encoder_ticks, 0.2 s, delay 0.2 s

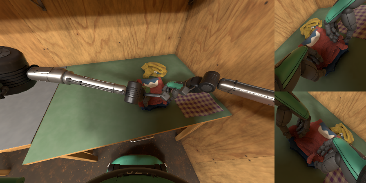R joints 71 73 -80 124 67 -44 28, 442 -167 873, -8 14 -99, 87 50 1, 25, tips 15 27 124, 21 67 126, 4 67 125, -13 64 122, -28 69 110. L joints 97 27 -108 120 42 -66 98, 415 -53 868, -4 -14 -99, -97 23 1, 23, tips 15 -28 124, 21 -65 126, 4 -66 125, -13 -64 122, -29 -68 110. Torso joints 244. Base. Head 0 43. Camera 136 0 1292, 64 0 -77, 0 -100 0
2853,2884,1139,3458,2814,1549,2363,25,15,27,124,21,67,126,4,67,125,-13,64,122,-28,69,110,3152,2355,818,3412,2526,1303,3158,23,15,-28,124,21,-65,126,4,-66,125,-13,-64,122,-29,-68,110,244,0,0,2048,2047,2536

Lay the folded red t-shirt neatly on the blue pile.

2845,2909,1139,3486,2806,1551,2378,29,15,24,124,21,70,126,4,69,125,-13,69,122,-28,71,110,3147,2352,820,3433,2516,1283,3175,30,15,-25,124,21,-70,126,4,-69,125,-13,-70,122,-28,-71,109,244,0,0,2048,2046,2537
